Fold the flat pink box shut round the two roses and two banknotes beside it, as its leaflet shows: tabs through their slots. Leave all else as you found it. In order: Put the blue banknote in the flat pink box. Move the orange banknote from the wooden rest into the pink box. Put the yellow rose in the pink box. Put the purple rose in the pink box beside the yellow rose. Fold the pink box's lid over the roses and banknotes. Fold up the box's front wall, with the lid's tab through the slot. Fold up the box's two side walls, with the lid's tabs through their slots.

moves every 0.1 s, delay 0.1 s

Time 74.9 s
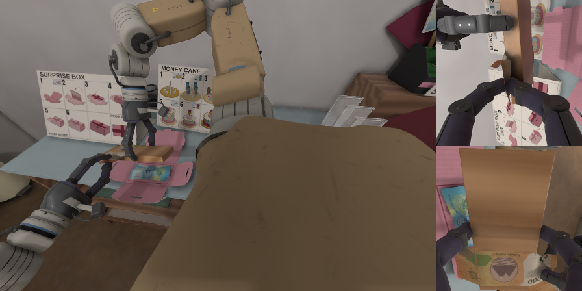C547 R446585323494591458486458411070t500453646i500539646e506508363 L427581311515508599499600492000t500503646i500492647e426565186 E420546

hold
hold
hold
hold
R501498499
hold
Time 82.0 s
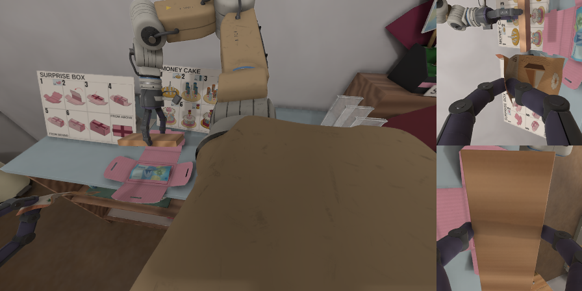C547 R452584340494590457491457410070t500454646i500541646e513510365 L419568274515509599499600491000t500503646i500492647e419557150 E420546

R514490547501498504500
R516487546501499505500e503486492
R519485544501499506500e503483491
R522484544502499507500
R526483542502498508500
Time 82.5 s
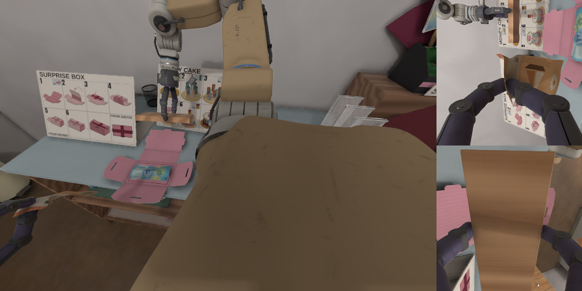C547 R460578364487589457498456410070t500454646i500541646e516505362 L419567274515509598499600491000t500503646i500492647e419556149 E420546

R529484539502498508500
R532483536502498507500
R536483533502498507500
R539484529503498506500
R542485525503498506500
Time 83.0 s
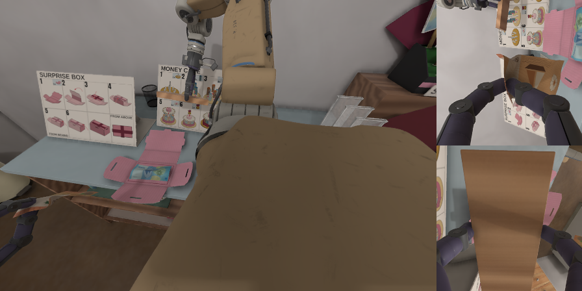C547 R476571384476587458506458409070t500454646i500540646e518499359 L419568274515509598499600491000t500503646i500492647e419556149 E420546

R545486521502497505500
R547488517501497503500
R549489513501497502500
R550490509501497502500
R551492504
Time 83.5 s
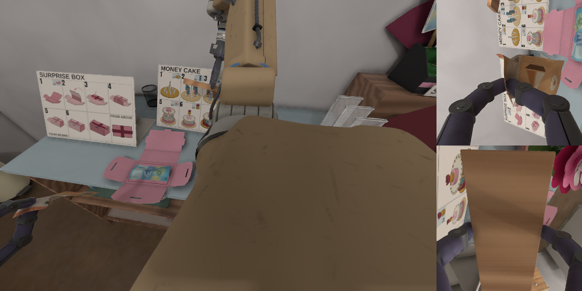C547 R499565394471586459514461409070t500454646i500540646e519497357 L419568274515509598499600491000t500503646i500492647e419556149 E420546

R551494501501498500500
R552495497
R550497495500498499500
R551499492499498498500
R550502490499499497500
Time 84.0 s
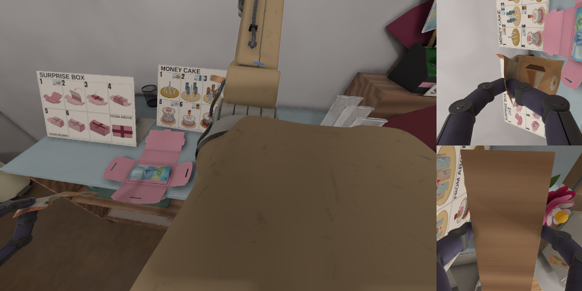C547 R525563394471586459517462409070t500454646i500540646e525498357 L419568274515509598499600491000t500503646i500492647e419556149 E420546

R550505488500499496500
R549507486500500496500
R548511484501500495500e513506500
R546515484502501495500i500458487
R542519486502502494500
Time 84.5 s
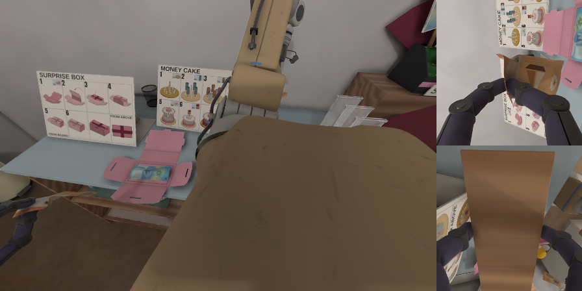C547 R551567388477588459515462409070t500454646i500540646e533500356 L419567274515509598499600491000t500503646i500492647e419556149 E420546

R539522487503502494500
R534526489505502494500
R530527491507503494500
R526529494509503493500
R523533497510504493500
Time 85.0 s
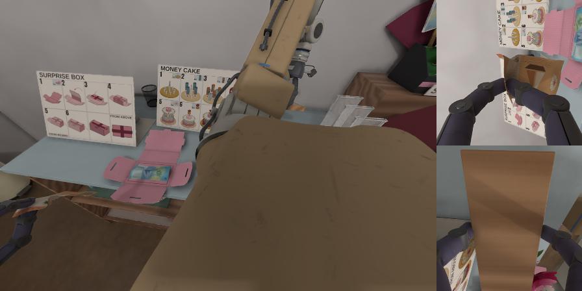C547 R569581383483593468507468405070t500454646i500540646e544502353 L419567274515509598499600491000t500503646i500492647e419556149 E420546

R518534502512505493500
R514534505514506493500
R511535507516506493500
R508534507516505494500
R505531506512504495500
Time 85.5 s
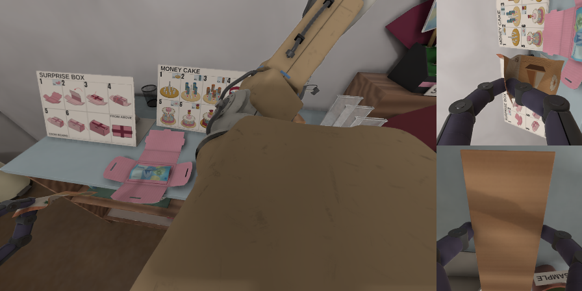C547 R577600386492599491495491401070t500454646i500540646e559504343 L419567274515509598499600491000t500503646i500492647e419556149 E420546

R503528504507502497500
R502527502504501498500
R501526500
R501525499
R501523499500500500500
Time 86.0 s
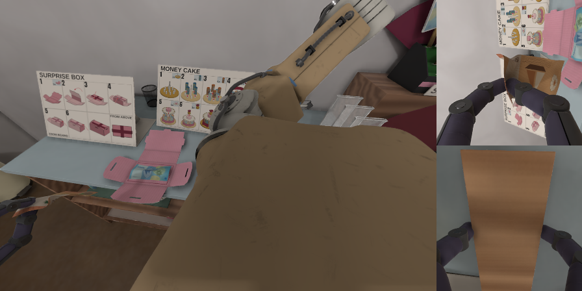C547 R579616388496600501492501400070t500454646i500541646e566512341 L419567274515509598499600491000t500503646i500492647e419556149 E420546

R500519499
R500513499
R500509499
R501507499
R501504499
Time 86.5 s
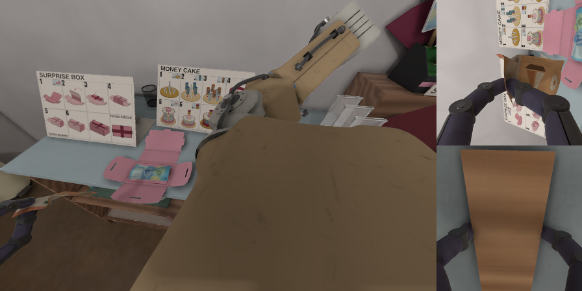C547 R578624388496600501492500400070t500454646i500541646e567518343 L419567274515509598499600491000t500503646i500492647e419556149 E420546

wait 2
Rt500513499i500478496
Rt500501500i500500501
Rt500498500i500502500
Rt500497500i500504500
Rt500493500i500510500
Rt500493500i500510500
Rt500498500i500506500
